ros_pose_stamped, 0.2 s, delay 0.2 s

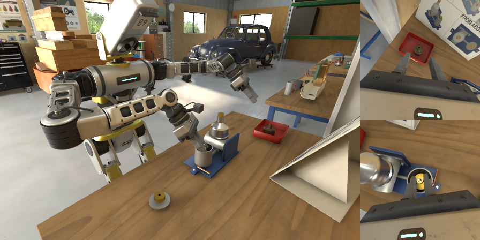R 512 2 955, 57 28 -78, 44 -90 0, 19. L 527 363 1047, 68 20 -71, 29 -96 0, 50. Base. Camera 806 -445 1317, -60 67 -43, 74 67 0
right_pose: {position: {x: 0.5123, y: 0.0024, z: 0.9550}, orientation: {x: -0.918, y: -0.212, z: -0.326, w: 0.077}}
right_gripper: {position: 0.0186}
left_pose: {position: {x: 0.5269, y: 0.3635, z: 1.0465}, orientation: {x: -0.914, y: -0.135, z: -0.378, w: 0.054}}
left_gripper: {position: 0.0501}
base: {forward: 0.0000, left: 0.0000, turn_left: 0.000}

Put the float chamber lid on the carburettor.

right_pose: {position: {x: 0.5118, y: 0.0015, z: 0.9735}, orientation: {x: -0.918, y: -0.212, z: -0.325, w: 0.076}}
